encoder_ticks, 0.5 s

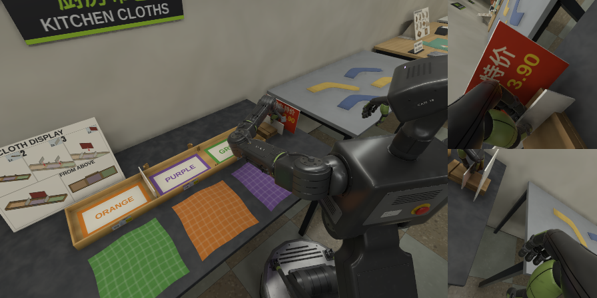R joints 102 79 -81 132 -100 76 -136, 397 -271 204, 0 1 -100, 98 19 0, 51, tips 14 14 124, 21 80 125, 4 80 125, -12 81 122, -27 83 110. L joints 71 26 -68 72 70 -51 -28, 652 79 67, 34 7 -94, -45 89 -9, 0, tips 15 -38 124, 21 -52 125, 4 -52 125, -13 -52 123, -27 -49 110. Torso joints 351. Base. Camera -306 500 764, 74 -11 -66, -16 -99 -2
3205,2951,1122,3551,915,2910,500,51,14,14,124,21,80,125,4,80,125,-12,81,122,-27,83,110,2855,2348,1271,2867,2844,1473,1729,0,15,-38,124,21,-52,125,4,-52,125,-13,-52,123,-27,-49,110,351,0,0,2048

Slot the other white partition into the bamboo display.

3205,2950,1122,3552,914,2910,501,51,15,14,124,21,81,125,4,81,125,-12,81,122,-27,83,110,2887,2397,1297,2928,2869,1417,1741,0,17,-55,117,20,-43,122,4,-46,122,-12,-45,120,-27,-50,110,351,0,0,2048
